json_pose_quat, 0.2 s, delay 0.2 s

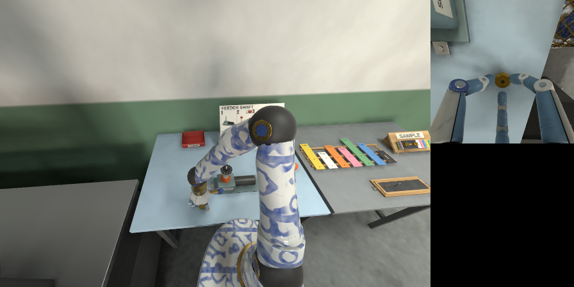R 307 221 30, 0 0 -100, -93 37 0, 32, tips 0 -24 146, 21 12 146, -21 12 146. Base. Camera 21 152 744, 70 1 -71, 1 -100 0
{"arm": {"position": [0.307, 0.221, 0.030], "rotation": [0.001, 0.559, -0.829, -0.001], "gripper": 0.032, "thumb": [0.000, -0.024, 0.146], "index": [0.021, 0.012, 0.146], "middle": [-0.021, 0.012, 0.146]}, "base": [0.000, 0.000, 0.000]}

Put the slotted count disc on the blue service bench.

{"arm": {"position": [0.307, 0.222, 0.118], "rotation": [0.000, 0.510, -0.860, -0.002], "gripper": 0.037, "thumb": [0.000, -0.027, 0.147], "index": [0.024, 0.013, 0.146], "middle": [-0.023, 0.014, 0.147]}}
